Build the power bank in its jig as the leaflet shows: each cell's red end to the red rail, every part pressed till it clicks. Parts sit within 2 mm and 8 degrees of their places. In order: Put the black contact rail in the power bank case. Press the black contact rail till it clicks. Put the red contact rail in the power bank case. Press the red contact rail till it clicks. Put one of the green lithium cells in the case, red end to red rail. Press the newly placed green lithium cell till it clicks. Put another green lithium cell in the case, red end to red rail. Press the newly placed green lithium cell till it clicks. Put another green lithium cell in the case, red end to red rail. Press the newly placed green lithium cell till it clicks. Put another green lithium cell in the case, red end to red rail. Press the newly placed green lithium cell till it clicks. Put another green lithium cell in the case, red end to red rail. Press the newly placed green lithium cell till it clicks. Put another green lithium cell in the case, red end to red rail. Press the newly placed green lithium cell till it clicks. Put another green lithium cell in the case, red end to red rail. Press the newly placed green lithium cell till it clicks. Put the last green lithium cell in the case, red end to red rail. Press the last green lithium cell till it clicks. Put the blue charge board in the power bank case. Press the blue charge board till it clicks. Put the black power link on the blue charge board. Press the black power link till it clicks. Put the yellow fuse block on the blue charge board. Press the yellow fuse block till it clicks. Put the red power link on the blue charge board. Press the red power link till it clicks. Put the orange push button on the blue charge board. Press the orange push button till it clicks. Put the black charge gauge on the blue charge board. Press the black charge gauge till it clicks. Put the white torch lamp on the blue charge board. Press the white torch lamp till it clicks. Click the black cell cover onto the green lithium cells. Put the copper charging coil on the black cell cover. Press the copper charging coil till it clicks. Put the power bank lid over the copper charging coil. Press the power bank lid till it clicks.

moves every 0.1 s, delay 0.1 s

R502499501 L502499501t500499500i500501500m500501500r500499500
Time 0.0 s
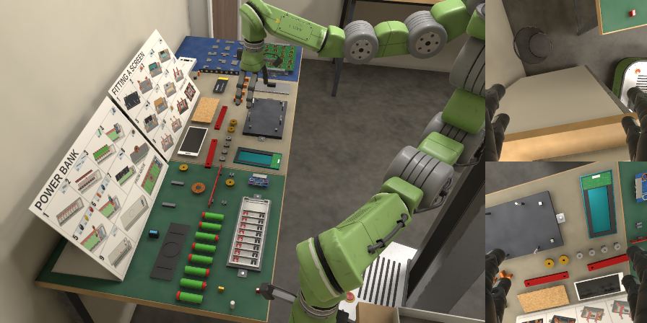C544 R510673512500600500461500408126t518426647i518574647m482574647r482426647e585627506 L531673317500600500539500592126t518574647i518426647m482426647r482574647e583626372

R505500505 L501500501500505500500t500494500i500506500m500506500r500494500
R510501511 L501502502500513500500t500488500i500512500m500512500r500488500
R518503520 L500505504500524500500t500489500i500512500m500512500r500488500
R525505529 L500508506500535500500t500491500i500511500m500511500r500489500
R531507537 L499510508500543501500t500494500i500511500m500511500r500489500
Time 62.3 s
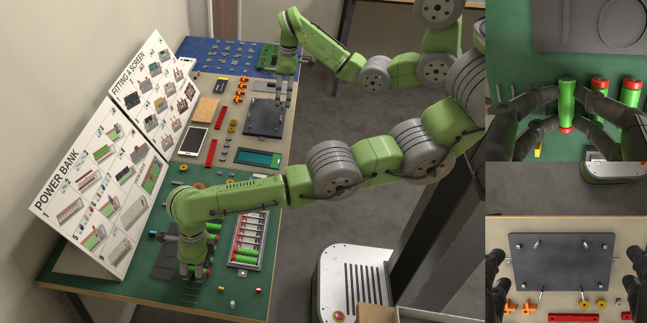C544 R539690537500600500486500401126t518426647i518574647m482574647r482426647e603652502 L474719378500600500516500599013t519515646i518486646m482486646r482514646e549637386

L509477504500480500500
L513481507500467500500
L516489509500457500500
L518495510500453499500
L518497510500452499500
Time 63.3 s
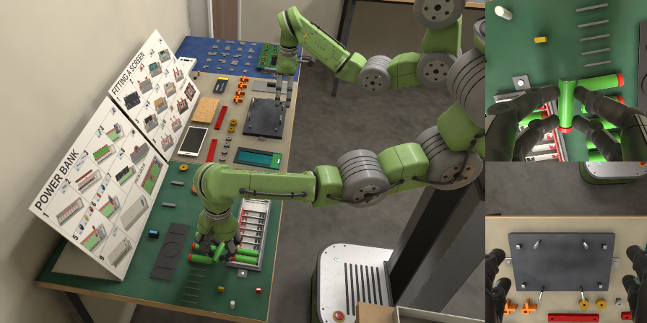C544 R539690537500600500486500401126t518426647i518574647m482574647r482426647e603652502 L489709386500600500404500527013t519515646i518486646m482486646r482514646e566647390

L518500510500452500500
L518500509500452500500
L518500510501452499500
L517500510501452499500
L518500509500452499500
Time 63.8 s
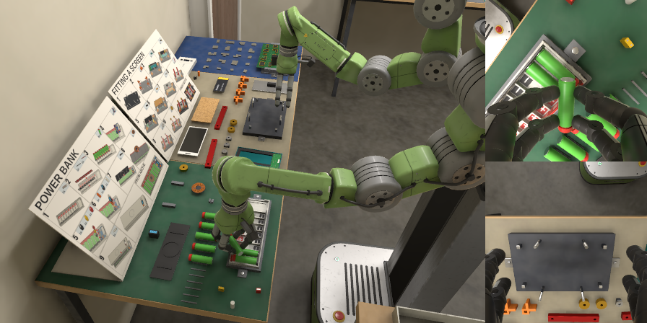C544 R539690537500600500486500401126t518426647i518574647m482574647r482426647e603652502 L499709392500600500419500441013t519515646i518486646m482486646r482514646e575653392

L517501509500454500500
L516502509500458500500
L512504506500469499500
L507505503501481499500
L503504501501491500500
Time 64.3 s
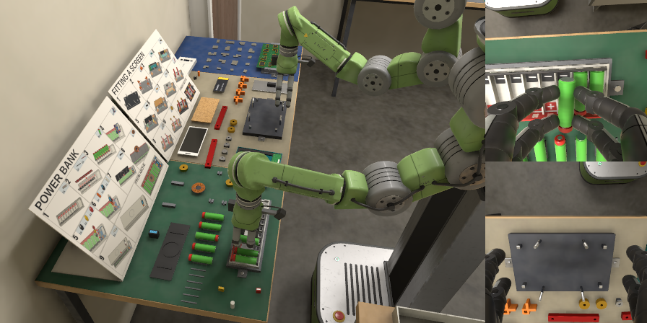C544 R539690537500600500486500401126t518426647i518574647m482574647r482426647e603652502 L506710396500600500476500403013t519515646i518486646m482486646r482514646e583658393

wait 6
L501499499
hold
hold
hold
L501503500
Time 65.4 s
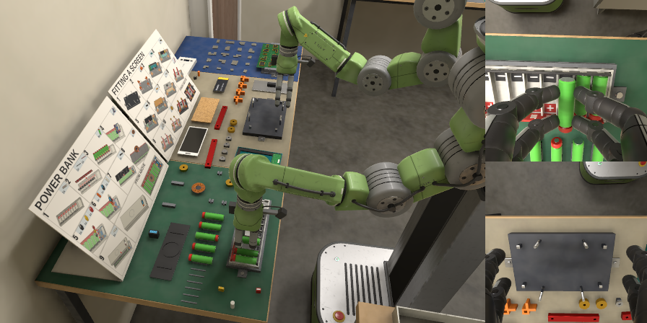C544 R539690537500600500486500401126t518426647i518574647m482574647r482426647e603652502 L506712396500600501484501401013t519515646i518486646m482486646r482514646e583659393

L501507501500499501500
L501509501
L501508500
L501505500i500512496r500486494
hold
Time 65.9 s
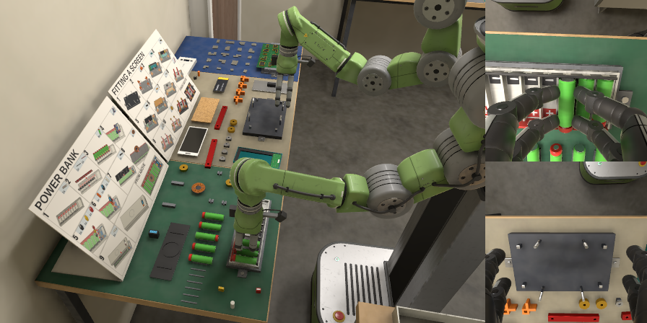C544 R539690537500600500486500401126t518426647i518574647m482574647r482426647e603652502 L506715396499600501485500401013t519514646i518486646m482486646r482514646e584660393

hold
hold
Lt500496499i500506498m500507498r500493498
L501500499t500501500i500501500m500501500r500500501
Li500499500m500499500r500501500
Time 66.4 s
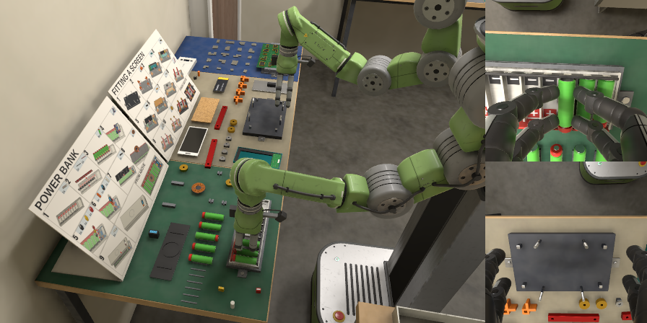C544 R539690537500600500486500401126t518426647i518574647m482574647r482426647e603652502 L506715397499600501485500401013t519514646i518485647m482485647r482514646e584660393

Lt500502500i500499500m500499500r500502500
Lt500502500i500498499m500498499r500503499
Lt500503500r500503500
Li500498500
Lt500504501r500503501
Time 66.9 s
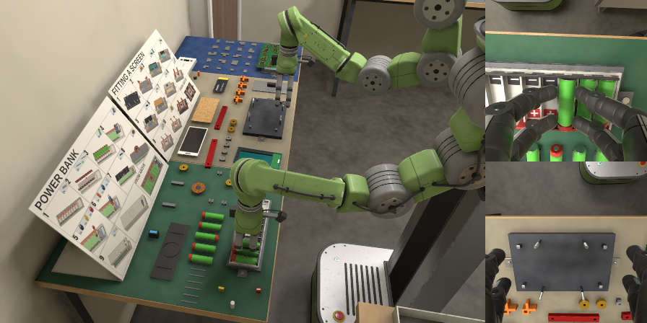C544 R539690537500600500486500401126t518426647i518574647m482574647r482426647e603652502 L506715396499600501485500401016t519515645i518483646m482483646r482515645e584660393

Lt500504501r500504501
Lt500504501
L501497499t500504501r500504501
L501492499499501499500t500504501r500504501
L500491499t500498501i500505500m500504500r500498501
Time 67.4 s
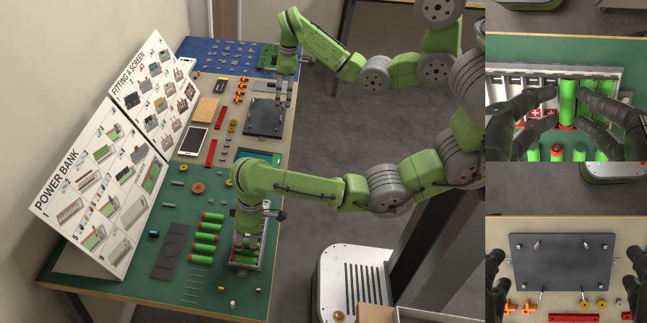C544 R539690537500600500486500401126t518426647i518574647m482574647r482426647e603652502 L507715397499600500484500401021t519519646i518482647m482482646r482518646e584660393

hold
Li500505500m500504500r500495500
Lt500495500i500505500m500504500r500495500
Lt500495500i500505500m500504500r500495500
L501499499t500495500i500505500m500504500r500495500
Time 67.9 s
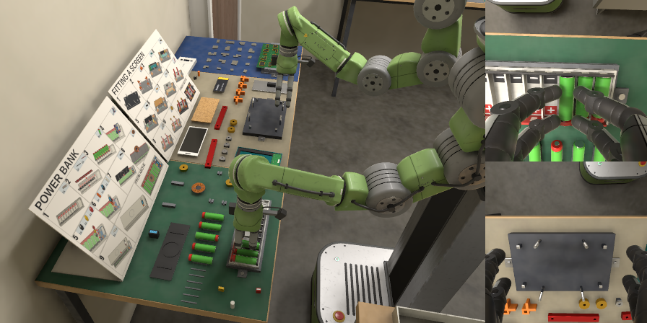C544 R539690537500600500486500401126t518426647i518574647m482574647r482426647e603652502 L506713396500600500484500401011t519515646i518488647m482486646r482514647e583659394

Lt500495500i500506500m500504500r500495500
Lt500495500i500505500m500504500r500495500
Lt500495500m500504500r500495500
Lt500496500m500504500r500495500
L501501500t500494497i500510496m500507497r500492496
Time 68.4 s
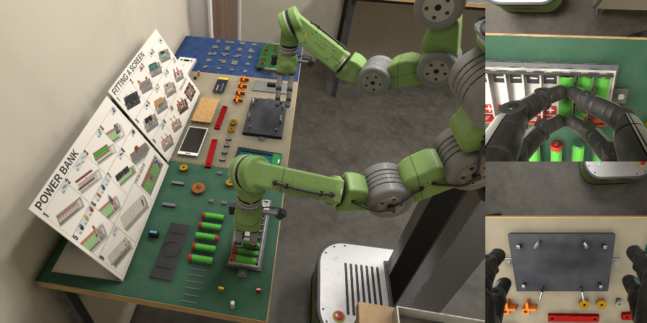C544 R539690537500600500486500401126t518426647i518574647m482574647r482426647e603652502 L506713396500600500484500401000t519507647i518493648m482492647r482507647e583659394

L501504500t500496498i500508497m500505498r500494497
L501507500
L501510500i500508497
L501512500
L501511500t500494498i500512495m500508497r500491497
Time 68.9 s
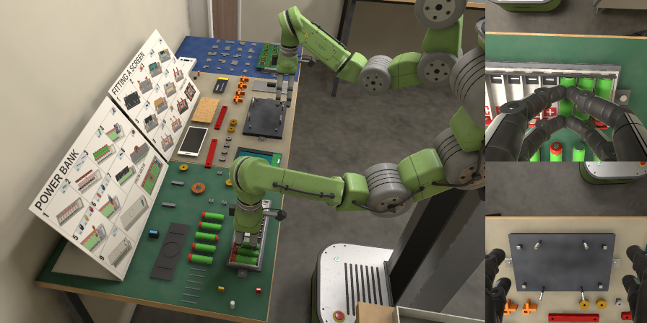C544 R539690537500600500486500401126t518426647i518574647m482574647r482426647e603652502 L506715396499600500484500401000t519506647i518494648m482494646r482507646e583660394

L502511499
L502512499t500494497m500507497
hold
hold
L502505499
L502498499t500495498i500511495
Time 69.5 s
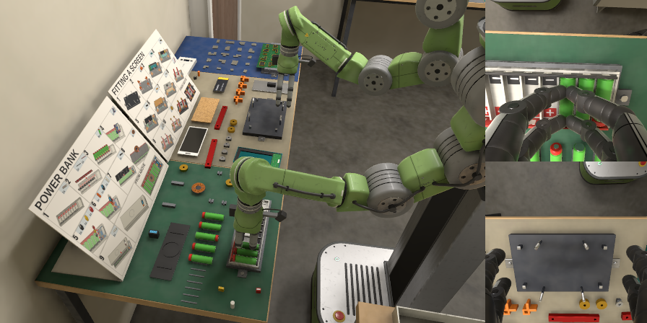C544 R539690537500600500486500401126t518426647i518574647m482574647r482426647e603652502 L506715396499600500484499401000t519506646i518494647m482494646r482507646e583660394

L501491499t500499499i500506497m500502499r500496498
L497485498t500506500i500495499m500494500r500505499
L485486494t500511500i500488499m500489500r500511500
L470490490t500510500i500488500m500489501r500511501
L459495487r500508501
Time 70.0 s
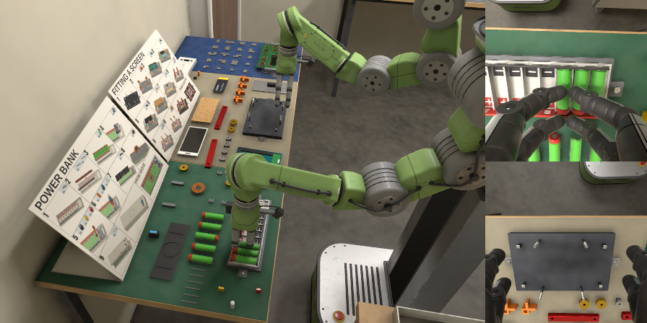C544 R539690537500600500486500401126t518426647i518574647m482574647r482426647e603652502 L503710395500600500484500401005t519511646i518491646m482490646r482510646e580658393

L455499485
L457501486m500499500
L461501487
L472500490
L483500493
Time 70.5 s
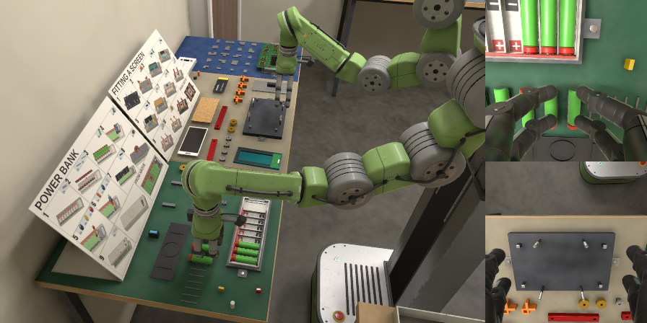C544 R538690537500600500486500401126t518426647i518574647m482574647r482426647e603652502 L483710389501600500484500401020t519518646i518482647m482482647r482518647e557648391

L493500497
L499500499
hold
hold
L500504500
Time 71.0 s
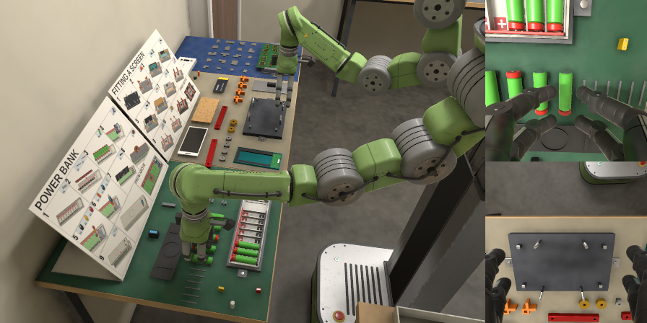C544 R539690537500600500486500401126t518426647i518574647m482574647r482426647e603652502 L476711386500600500484500401020t519518646i518482647m482482647r482518647e553646390

L501510500
L501516500
L501518500
L501515500
L501509500
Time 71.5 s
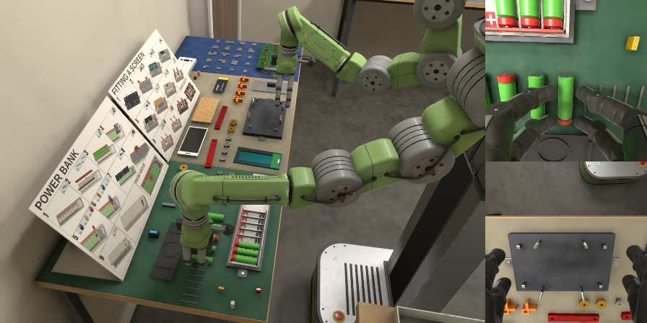C544 R539690537500600500486500401126t518426647i518574647m482574647r482426647e603652502 L475717386500600500484500401020t519518646i518482647m482482647r482518647e552647390

L502505500
hold
hold
Lt500498500i500502500m500502500r500497500
Lt500495500i500504500m500505500r500494500
